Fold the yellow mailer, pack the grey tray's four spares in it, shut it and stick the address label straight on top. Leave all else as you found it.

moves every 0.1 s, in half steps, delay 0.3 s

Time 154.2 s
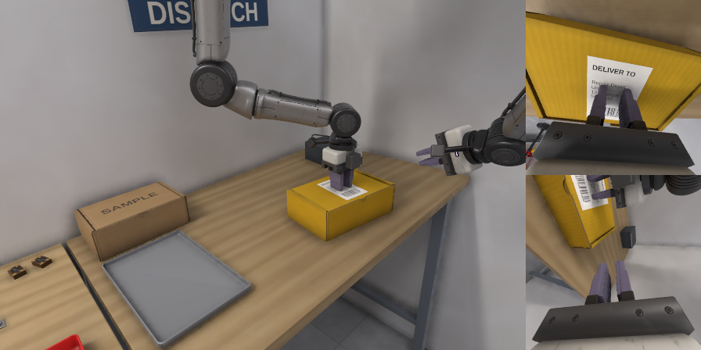C523 R590570433451542576477409536012e605483353 L546595448499600501584500554022e469522452

L531492450
L526510460
L512522484
L500524500
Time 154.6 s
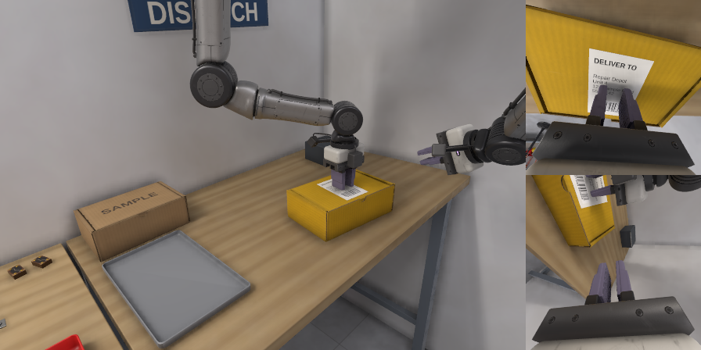C523 R590570433451542576477409536012e605483352 L547593445500600500584500554022e469522450

L500520500
hold
hold
hold
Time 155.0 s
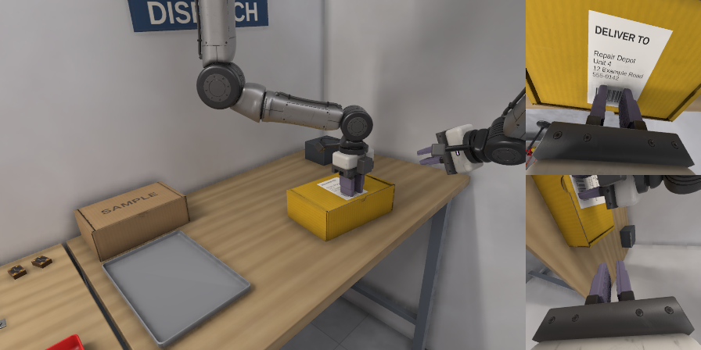C523 R590570433451542576477409536012e605483352 L550595440500600500584500554022e474523447

hold
hold
R503498497
R506498497
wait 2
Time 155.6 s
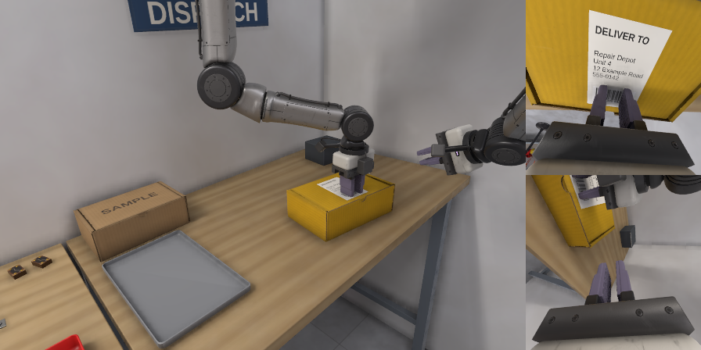C523 R590570433451542576477409536012e605483353 L550595440499600501584500554022e474523447

hold
R501500499500500500540 L500480500496500498540
R501500499500500500540 L497442497496498498540
R499498499500500500540 L484416485497492497540
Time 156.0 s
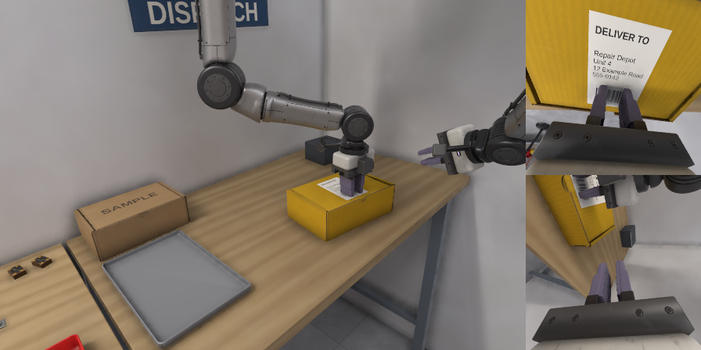C523 R591570433451542576477409536012e605483352 L550595440499600502584500554022e474523447

R499500501500500500540 L469416469499486499540
R499500499500500500540 L457428453500482500540
R500500500500500500540 L450438445500478500540
R500502500500500500540 L443444441500474500539
